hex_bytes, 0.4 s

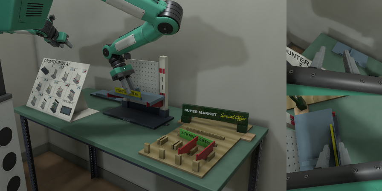R -64 332 1190, 41 87 -29, -62 4 -78, 22. L -423 143 1452, 24 51 83, 96 1 -29, 42. Base. Camera 478, -1 29 96, 100 2 0

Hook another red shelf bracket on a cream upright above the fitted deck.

A999097ED99880360CCBA8008008008008008009D2800800800
